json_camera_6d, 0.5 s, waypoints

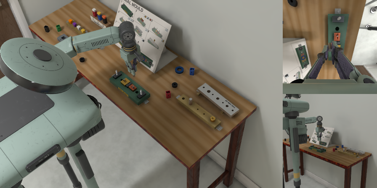R -40 -121 1821, 9 64 76, -75 55 -37, 9. Base. Camera 1437, -9 -64 -76
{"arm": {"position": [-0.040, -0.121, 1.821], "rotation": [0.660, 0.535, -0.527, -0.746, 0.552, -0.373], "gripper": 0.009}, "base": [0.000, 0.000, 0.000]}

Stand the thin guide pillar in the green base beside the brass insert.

{"arm": {"position": [-0.109, -0.133, 1.859], "rotation": [0.660, 0.537, -0.525, -0.746, 0.553, -0.373], "gripper": 0.000}, "base": [0.000, 0.000, 0.000]}
